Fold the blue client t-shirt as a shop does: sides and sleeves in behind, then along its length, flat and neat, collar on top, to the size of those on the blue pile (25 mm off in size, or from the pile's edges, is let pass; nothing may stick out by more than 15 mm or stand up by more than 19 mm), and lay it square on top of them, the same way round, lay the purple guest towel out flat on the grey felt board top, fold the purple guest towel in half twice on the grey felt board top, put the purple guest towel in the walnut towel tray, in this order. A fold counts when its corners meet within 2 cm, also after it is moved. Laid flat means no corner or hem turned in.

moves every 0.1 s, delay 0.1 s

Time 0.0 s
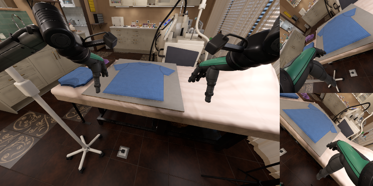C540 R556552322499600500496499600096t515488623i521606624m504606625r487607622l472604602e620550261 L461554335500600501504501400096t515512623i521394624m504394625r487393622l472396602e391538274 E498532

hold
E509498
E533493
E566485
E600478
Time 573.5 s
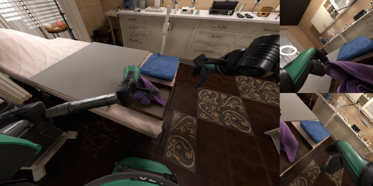C549 R561571330501599514508486599050t515515625i521580625m504580625r488580622l472582609e624535244 L494584354506578563492563423001t516458622i520443624m504442624r488445622l472443609e406573286 E510542

L492491502498504500500
hold
hold
hold
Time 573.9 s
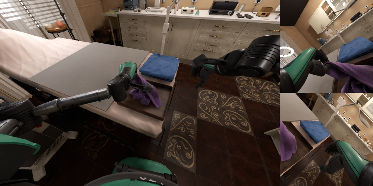C549 R561571330501599514508486599050t515515625i521580625m504580625r488580622l472582609e624535244 L491581354509579561489561422001t516458622i520443624m504442624r488445622l472443609e401568285 E510542

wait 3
L500499500
R500496500 L500496500e501502497
R500490499e499501499 L500490500e504505491
R500483499501500500500e497499498 L500483499501500500500e506502487
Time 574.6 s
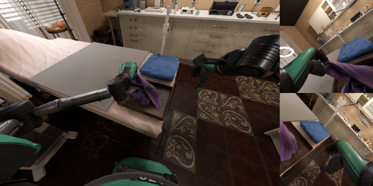C549 R561570331501599514508486599050t515515625i521580625m504580625r488580622l472582609e624535244 L492581355509579561489561422001t516458622i520443624m504442624r488445622l472443609e401569285 E510542

R500478499e497493498 L500478499e507497485
R500473499e496487499 L500473499e508493486
R500472499e496486499 L500471500e509492487
R500475500e496486499 L500475500e507490488
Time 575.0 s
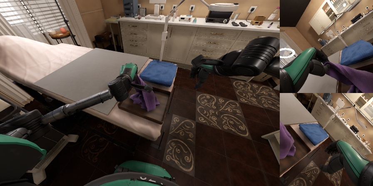C547 R561570334501599515508485599050t515515625i521580625m504580625r488580622l472582609e623542247 L492580358509578561489562422001t516458622i520443624m504442624r488445622l472443609e405578284 E510542

R500478500e496485499 L500479500e506488489
R499480500e496485499 L500480500e505487490
R500479500e496485499 L500479500e506487490
R500479500e497484499 L500478500e506486490
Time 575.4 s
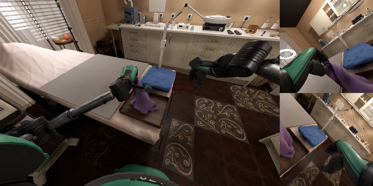C545 R562570337501599514508486599050t515515625i521580625m504580625r488580622l472582609e622546250 L493581362509578561489562422001t516458622i520443624m504442624r488445622l472443609e409583283 E510542

R500478500e496484499 L500477500e506486490
R500479500e496484499 L500479499e507486490
R500479500e496484499 L500479500e507486490
R500479500e496485499 L500479500e508487490
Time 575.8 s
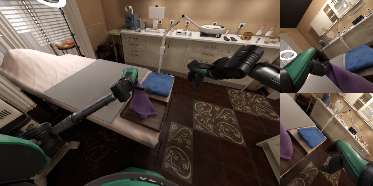C544 R563572340501599514508486599050t515515625i521580625m504580625r488580622l472582609e621550252 L493582364509579561489562422001t516458622i520443624m504442624r488445622l472443609e412588282 E510542

R500478500e496486500 L500478500e509488489
R500480500e495488500 L500480500e511490488
R500484500e495489499 L500484500e511491486
R500490500e495495499 L500491500e512496485
